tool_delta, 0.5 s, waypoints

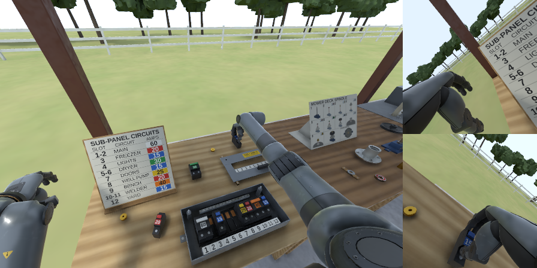R 221 576 713, -1 100 0, -31 0 95, 34, tips 16 19 124, 26 69 125, 6 70 125, -13 42 58. L -486 435 255, -20 94 29, 50 35 -79, 69, tips 17 -4 124, 27 -89 125, 6 -89 124, -13 -40 67. Base. Camera 646, 0 61 79, 100 0 0

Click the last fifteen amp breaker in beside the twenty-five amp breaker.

R500499490500500500485t504533490i498481495m500484495r500501498 L499497491500500500499t500500500i500500500m500500500r500500500 B500500500
